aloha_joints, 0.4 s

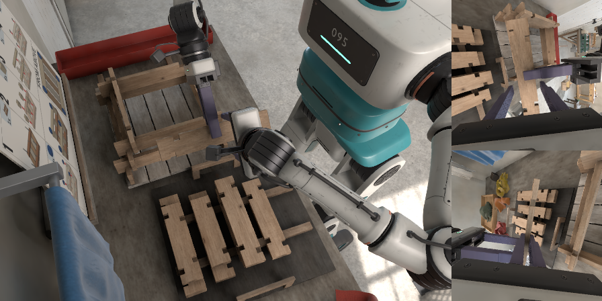R joints 110 50 -111 117 -62 38 63, 431 -33 1019, 12 69 -71, -12 -70 -70, 11. L joints 83 42 -76 108 114 -63 -129, 402 -5 1029, -12 -69 -71, -12 -70 70, 72. Torso joints 365. Base. Camera 658 411 1709, -27 -47 -84, -87 49 1
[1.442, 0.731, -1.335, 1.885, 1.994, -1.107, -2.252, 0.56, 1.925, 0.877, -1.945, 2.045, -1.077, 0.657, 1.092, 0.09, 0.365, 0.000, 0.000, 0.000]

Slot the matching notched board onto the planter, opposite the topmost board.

[1.523, 0.772, -1.381, 1.907, 1.848, -1.114, -1.993, 0.49, 1.910, 0.845, -1.865, 1.910, -0.941, 0.962, 0.806, 0.00, 0.365, 0.000, 0.000, 0.000]
